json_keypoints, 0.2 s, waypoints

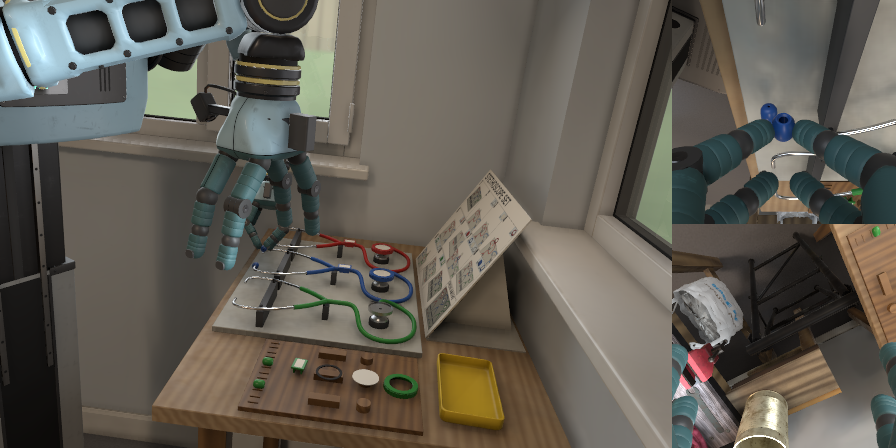R 535 -69 334, 0 0 -100, 0 100 0, 112, tips 19 -66 131, 19 66 131, -19 66 131, -19 -66 131. L 143 424 87, 22 -42 -88, 89 46 0, 10, tips 18 12 131, 19 -13 131, -19 -11 130, -19 12 130. Base. Camera 868 -474 522, -49 81 -31, 83 54 9
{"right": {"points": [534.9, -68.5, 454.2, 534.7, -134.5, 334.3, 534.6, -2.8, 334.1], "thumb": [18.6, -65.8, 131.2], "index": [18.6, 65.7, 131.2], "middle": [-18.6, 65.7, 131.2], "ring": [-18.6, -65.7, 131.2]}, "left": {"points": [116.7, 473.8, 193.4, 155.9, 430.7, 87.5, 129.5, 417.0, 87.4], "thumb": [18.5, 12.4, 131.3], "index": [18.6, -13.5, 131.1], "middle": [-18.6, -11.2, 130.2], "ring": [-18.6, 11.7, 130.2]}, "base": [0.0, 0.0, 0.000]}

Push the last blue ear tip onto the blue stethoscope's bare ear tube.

{"right": {"points": [534.9, -68.2, 454.2, 534.8, -134.3, 334.3, 534.8, -2.6, 334.1]}, "left": {"points": [91.9, 493.4, 171.8, 127.0, 448.5, 65.8, 109.3, 439.1, 65.8], "thumb": [18.5, 10.7, 130.5], "index": [18.6, -10.7, 130.1], "middle": [-18.6, -10.2, 130.2], "ring": [-18.6, 11.3, 130.3]}, "base": [0.1, -0.1, 0.000]}
